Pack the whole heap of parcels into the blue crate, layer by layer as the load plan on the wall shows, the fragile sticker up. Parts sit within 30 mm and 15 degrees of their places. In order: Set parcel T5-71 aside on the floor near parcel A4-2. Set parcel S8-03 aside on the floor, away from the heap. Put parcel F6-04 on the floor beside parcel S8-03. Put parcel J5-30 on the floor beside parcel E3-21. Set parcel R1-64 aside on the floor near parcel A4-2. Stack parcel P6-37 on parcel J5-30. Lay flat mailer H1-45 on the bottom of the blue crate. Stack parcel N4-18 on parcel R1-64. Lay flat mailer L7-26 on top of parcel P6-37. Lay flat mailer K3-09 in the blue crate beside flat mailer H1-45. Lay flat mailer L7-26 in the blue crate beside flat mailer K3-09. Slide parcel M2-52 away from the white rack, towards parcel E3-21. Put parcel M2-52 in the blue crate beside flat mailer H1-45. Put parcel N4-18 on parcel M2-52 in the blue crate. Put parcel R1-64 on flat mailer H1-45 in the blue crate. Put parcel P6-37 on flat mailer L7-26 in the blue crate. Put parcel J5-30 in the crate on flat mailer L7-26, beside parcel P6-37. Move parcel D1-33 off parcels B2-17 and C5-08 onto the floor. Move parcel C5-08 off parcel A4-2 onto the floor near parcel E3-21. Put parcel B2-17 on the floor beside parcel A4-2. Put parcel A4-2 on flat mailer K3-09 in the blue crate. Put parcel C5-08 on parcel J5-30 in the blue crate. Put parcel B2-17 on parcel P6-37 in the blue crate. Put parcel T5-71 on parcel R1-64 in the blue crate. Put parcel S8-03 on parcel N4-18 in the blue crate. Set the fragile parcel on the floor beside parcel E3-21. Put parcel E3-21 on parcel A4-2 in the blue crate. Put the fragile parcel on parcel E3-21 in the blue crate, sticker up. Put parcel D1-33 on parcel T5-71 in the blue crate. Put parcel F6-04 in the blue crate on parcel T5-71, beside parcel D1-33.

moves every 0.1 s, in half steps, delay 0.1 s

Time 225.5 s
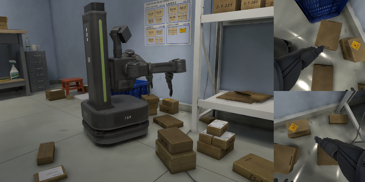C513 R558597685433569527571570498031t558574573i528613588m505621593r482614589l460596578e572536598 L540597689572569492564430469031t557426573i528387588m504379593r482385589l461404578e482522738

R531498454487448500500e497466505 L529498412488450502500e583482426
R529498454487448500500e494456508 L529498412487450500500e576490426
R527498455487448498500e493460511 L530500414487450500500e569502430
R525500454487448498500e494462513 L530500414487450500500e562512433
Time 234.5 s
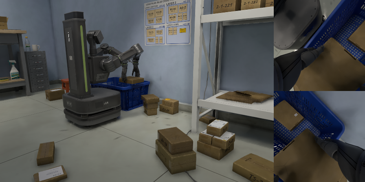C513 R484578786452573451551568552022t557574573i526605594m505612600r483605596l462589583e498510722 L472579775553573544555431547022t558427572i526395594m505388601r483395596l462411583e411506809

B500541513
Li498516507r500503501 B500533511
Lm500501501 B500525508
B500516505
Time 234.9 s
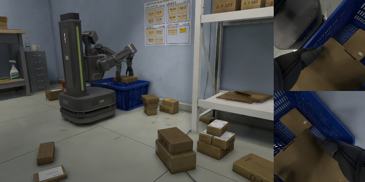C513 R468578802454573449549568554022t557574573i526605595m505612600r483605596l462589583e485510739 L456579791551573546553431549022t558427572i526395594m505389600r483395596l462411583e394506822

Li498516508l503512505 B500508502
hold
hold
Rr501497502l502489506
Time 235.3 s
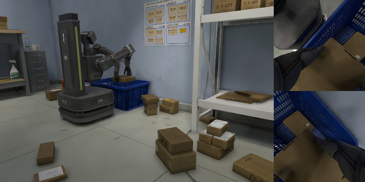C513 R464578806455573449548568555022t557574573i526605595m505612600r483605595l462589583e482510743 L452579795550573547553431550022t558427572i526395595m505388600r483395596l463411583e389506825

Ri498483507
L508498512505498496500i498516507r500502502
R490506489495506504500m501499501 L508502512505500496500
R490508489495508504500l503489505 L508504512505502496500l503511506
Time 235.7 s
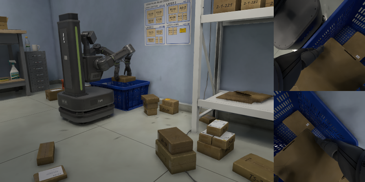C513 R464578806455573449548568555022t557574573i526605594m505612600r483605596l462589583e482510743 L452579794550573547553431550022t558427572i526395595m505388600r483395596l463411583e390506825

Ri499483508 Lm499501500
Rm500499501
Rr500498502 Lm499500501
L508498512504498494500
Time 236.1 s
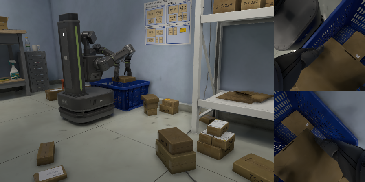C513 R464579806453573450550568553022t557574573i527605595m505612601r483605596l463589583e482510743 L452579794551573546554431548022t558427572i526395595m505388600r483395596l463411583e390507825

Li498517507r501503501
Ri498483508 Lm501501500l503512506
hold
Rm500498500l502488505 Li498517508 B500498500
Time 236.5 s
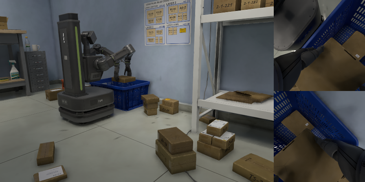C513 R464579806453573450550568553022t557574573i527605594m505612601r483606596l463589583e482510743 L452579795552572546554431548022t558427572i526395594m504388601r483395596l463411583e389507826

Ri498482508 B499488500
Rr500497501 B498472500
B497457500
Rm499499501 Lr500502502l502512505 B497447500
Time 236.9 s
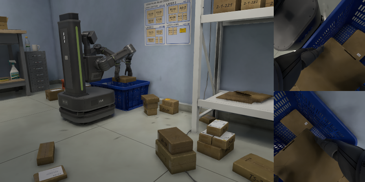C513 R467579803454573450550568553022t557574573i527605595m505611600r483605596l462589583e485510739 L455579791552572545554431548022t558427572i527395594m505388600r483395595l463411583e393507822

B497443500
B497446500
Ri498482508 Ll503512505 B497455499
Li498518508 B498470499
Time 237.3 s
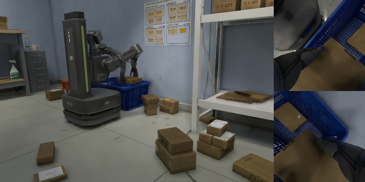C513 R483579786453573450550568553022t557574573i526605595m504612600r483605596l462589583e501510723 L472579775552572546554431548022t558427572i526395594m505388600r483394596l462411583e409507806

Rm500499500l503489505 B499486500
R487502492495502504500 Ll503512506
Rr501498501 B500501503
Rm500500501 B500501505
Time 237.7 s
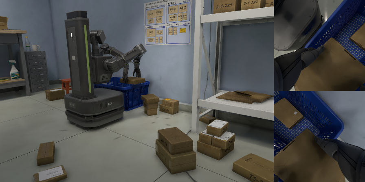C513 R489579780453573450550568553022t557574573i526605595m504612600r483605596l463589583e507510717 L477579769552572546554431548022t558427572i526395594m505388600r483395596l462411583e414507800

B500500507
B500500508
B500500511
Rl502489506 B500500512
